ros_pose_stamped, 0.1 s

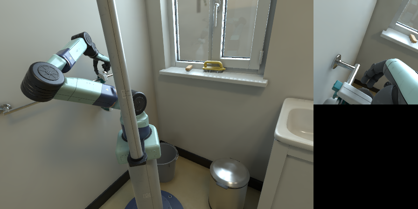R 318 169 1077, 22 21 -95, 70 -72 1, 45, tips 15 17 125, 24 77 125, 6 77 125, -10 40 66, -22 39 59. Camera -760 -73 1329, 89 -6 -44, -12 -99 -10
pose: {position: {x: 0.3184, y: 0.1689, z: 1.0770}, orientation: {x: -0.916, y: -0.371, z: -0.143, w: 0.055}}
gripper: {position: 0.0454}
thumb: {thumb_x: 0.0152, thumb_y: 0.0166, thumb_z: 0.1245}
index: {index_x: 0.0236, index_y: 0.0769, index_z: 0.1253}
middle: {middle_x: 0.0060, middle_y: 0.0771, middle_z: 0.1250}
ring: {ring_x: -0.0102, ring_y: 0.0403, ring_z: 0.0663}
little: {little_x: -0.0215, little_y: 0.0390, little_z: 0.0595}

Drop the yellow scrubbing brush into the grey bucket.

pose: {position: {x: 0.3167, y: 0.1278, z: 1.1095}, orientation: {x: -0.916, y: -0.374, z: -0.137, w: 0.038}}
gripper: {position: 0.0416}
thumb: {thumb_x: 0.0151, thumb_y: 0.0186, thumb_z: 0.1245}
index: {index_x: 0.0236, index_y: 0.0751, index_z: 0.1252}
middle: {middle_x: 0.0060, middle_y: 0.0753, middle_z: 0.1250}
ring: {ring_x: -0.0103, ring_y: 0.0401, ring_z: 0.0660}
little: {little_x: -0.0213, little_y: 0.0390, little_z: 0.0593}
